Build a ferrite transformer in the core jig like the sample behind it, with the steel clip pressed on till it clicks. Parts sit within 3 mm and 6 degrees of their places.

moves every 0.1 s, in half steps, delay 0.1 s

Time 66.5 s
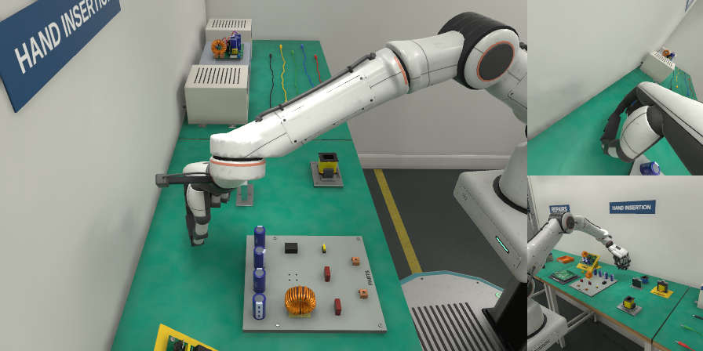C537 R467650416483598495471500596037t521526676i522606678m509563590r486559581l469559573e588549416

R585484576500508498500
R586484574500508498500
R585484576500510498500
R583484578502510498500
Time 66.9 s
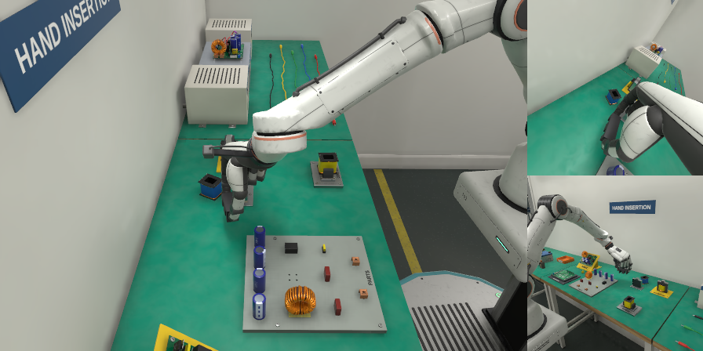C537 R483647430482598495475500597037t521526676i522606678m509564589r486560579l469559572e597537422

R583484576503508496500
R583484576501508496500
R583484576500510498500
R583486576502510498500
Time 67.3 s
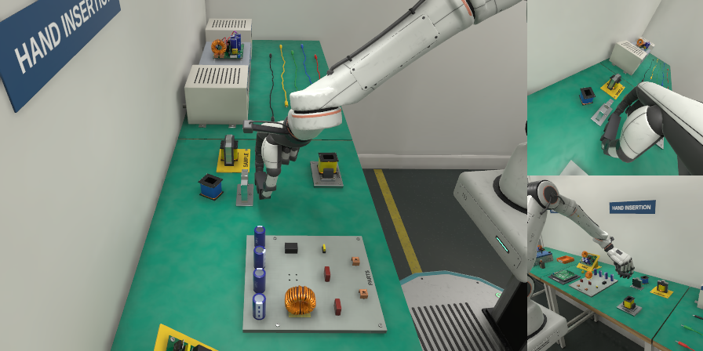C537 R503644448482598496482501598037t521526676i522606678m509564589r486560579l469559572e614525431

R583484576502508498500
R581484575500508498500
R585484576500510498500
R584486574502508498500
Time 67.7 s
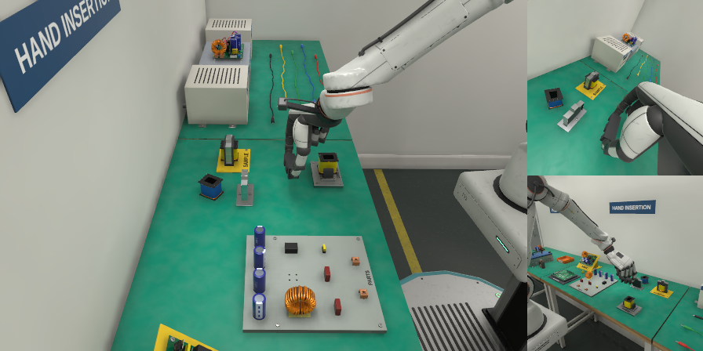C537 R521641464482598497488501599037t521526676i522606678m509564589r486560579l469559572e628518436

R583484576502508498500
R582486573502508498500
R568500559502508498500
R550518544
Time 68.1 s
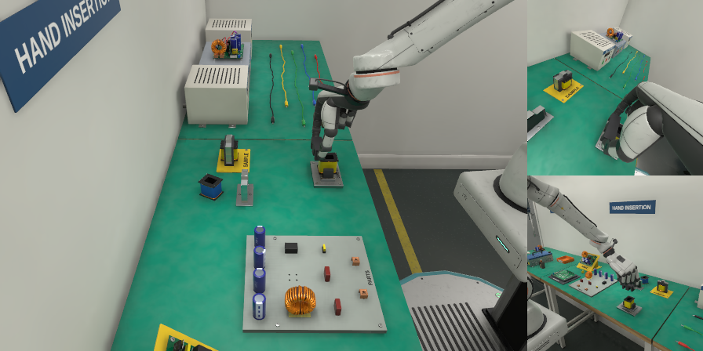C537 R537639478482598498493501600037t521526676i522606678m509564589r486560579l469559572e639516437

R525526524502504498500
R509524509
R500516500
R500510498
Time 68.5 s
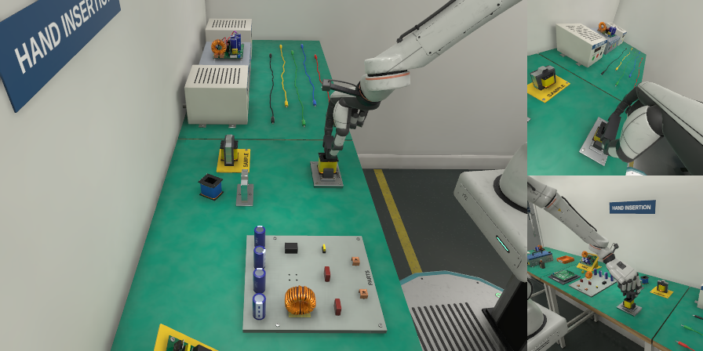C537 R544644485482598499496500600037t521526676i522606678m509564589r486560579l469559572e640516438

hold
R500500500
hold
hold
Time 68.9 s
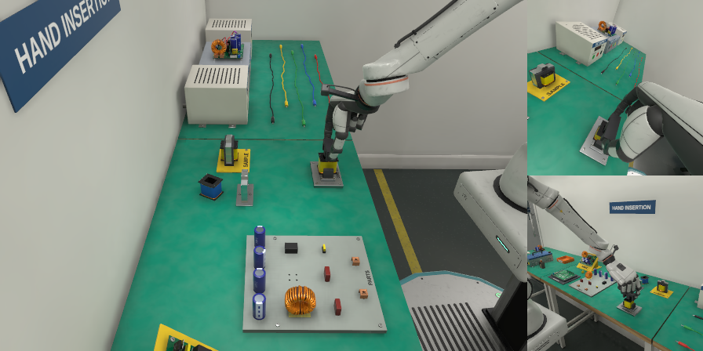C537 R544646485483598500496500600037t521526676i522606678m509564589r486560579l469559572e638516439

hold
hold
hold
R500498498
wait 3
R502502500498502500500
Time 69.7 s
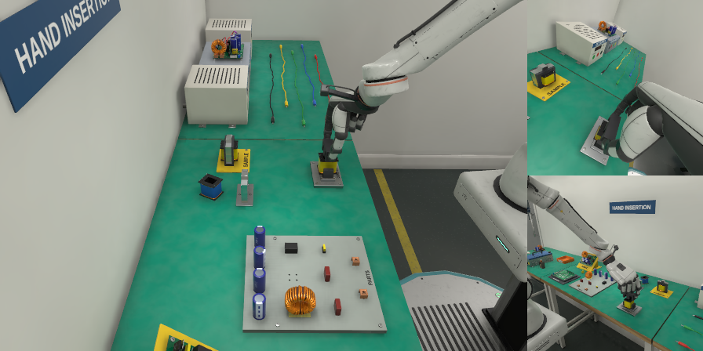C537 R544646484483598500496500600037t521526676i522606678m509564589r486560579l469559572e638516439

R500506500
R500512498500502500500
R500514498500502500500
R502518498500504500500
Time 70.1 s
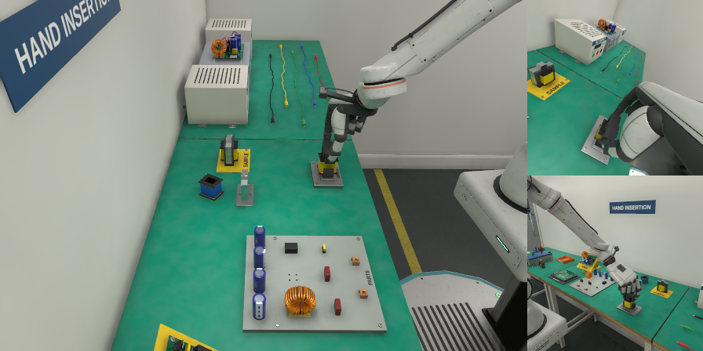C537 R544648484483599499497500600037t521526676i522606678m509564589r486560579l469559572e636516439

R502520500500504500500
R500516500
R500512500500502500500
hold
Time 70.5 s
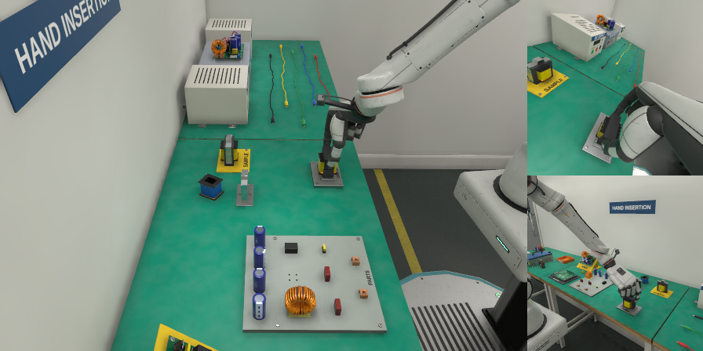C537 R543652484483599499499500600037t521526676i522606678m509564589r486560579l469559572e632517439

hold
hold
Rt502520497i501481497r500501500
R502498500t501507499i501494499
Rt500499500i500501500r500499500
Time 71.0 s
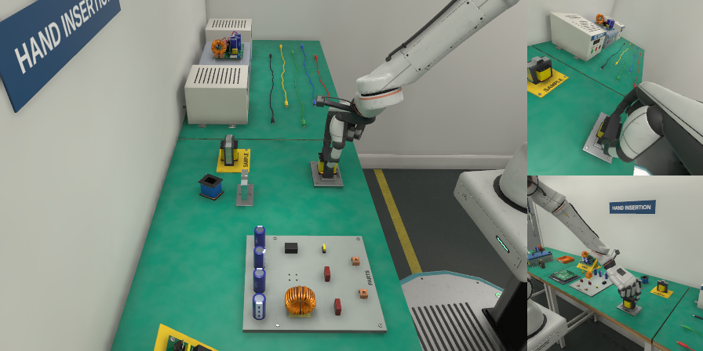C537 R543652484483599500500500600038t521526676i521607678m509564589r486560580l469559572e632517439

Rt500499500r500499500
Rt500498500i500501500
Rt500498500i500502500
Rt500494500i500506500m500499502r500500502l500499502
R502496500t500490500i500511500m500499508r500497504
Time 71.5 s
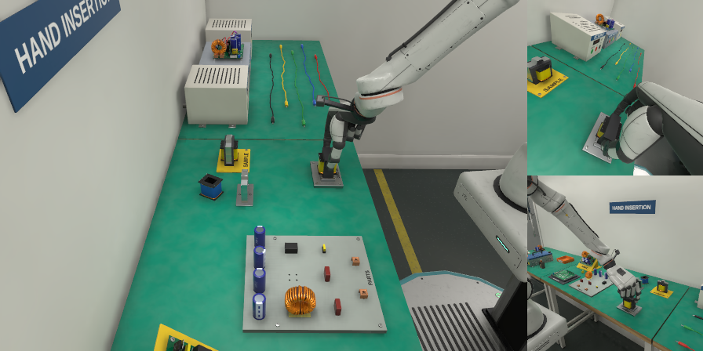C537 R544652484483599500500500600044t521522677i522611678m509564590r486560580l469559572e632517439

R502480500t500492500i500508500m500497511r500498508l501497507
R496462497m500498510l501498504
R477450490m500500508r500500504l501498508
R452450480501500496500r500500503
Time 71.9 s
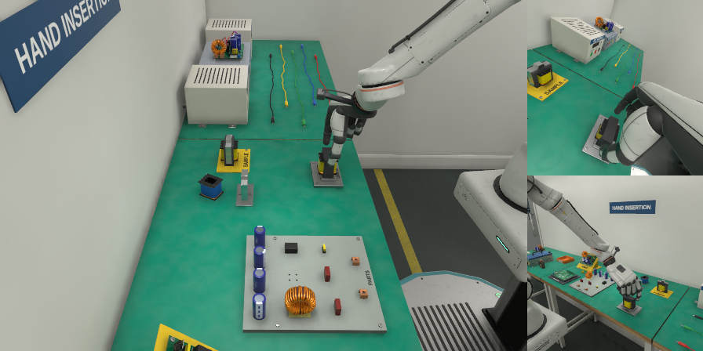C537 R543647484483599500500500600054t521514677i522618678m509561601r486557588l469556578e635517439

R427470472499500492500m500501503r500500503l501499505
R407490463499498492500r500500503
R401504460499498492500m500500501r500500503l501500502
R401502460499500492500r500500503
